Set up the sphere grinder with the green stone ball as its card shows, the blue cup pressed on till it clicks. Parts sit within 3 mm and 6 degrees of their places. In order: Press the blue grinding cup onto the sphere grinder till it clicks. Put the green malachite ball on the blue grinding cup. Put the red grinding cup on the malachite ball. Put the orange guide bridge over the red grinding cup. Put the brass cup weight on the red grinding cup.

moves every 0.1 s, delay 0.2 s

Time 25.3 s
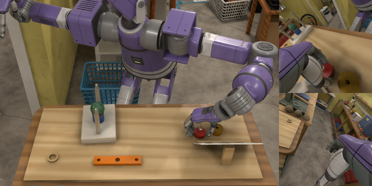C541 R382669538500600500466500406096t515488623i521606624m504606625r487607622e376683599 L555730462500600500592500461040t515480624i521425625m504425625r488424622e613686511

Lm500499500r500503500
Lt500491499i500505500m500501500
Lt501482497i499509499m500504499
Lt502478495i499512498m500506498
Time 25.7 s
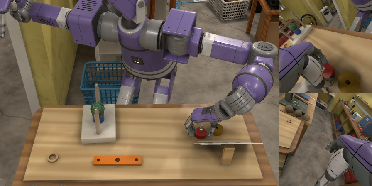C541 R382669538500600500466500406096t515488623i521606624m504606625r487607622e376683599 L555730462500600500592500461040t515482624i521424625m504428625r488431622e613686511

Lm501507498
Lt501479495i500513497m501510497r500503500
Lt501480495
hold
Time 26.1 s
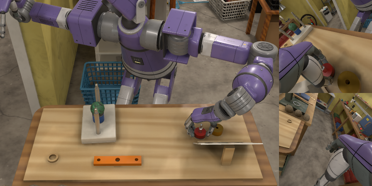C541 R382669538500600500466500406096t515488623i521606624m504606625r487607622e376683599 L555730462500600500592500461035t516477624i521427625m504428625r488431622e613686511

hold
L500499500
L499496500
L494488501500499500500
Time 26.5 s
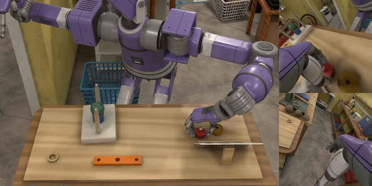C541 R382669538500600500466500406096t515488623i521606624m504606625r487607622e376683599 L555730462500600500592500461034t515477624i521427625m504428625r488434622e613686511

L486481502500497500500
L471475504500493500500t500486497i499509498m500507498
L458472506500490500500t501484496i499510498m500508498
L451473507500488500500t501481495i499511498
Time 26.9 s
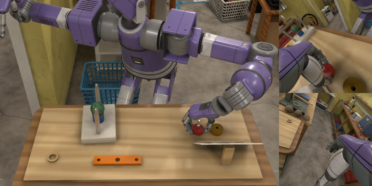C541 R382669538500600500466500406096t515488623i521606624m504606625r487607622e376683599 L551724462500600500593500464034t515477624i521427625m504428625r488434622e612685511

L448473507500486501500t501479495i500512498m501509498
L447474508500485501500e486497476
L448475508500484501500e483494473
L448477508500483501500e478492471
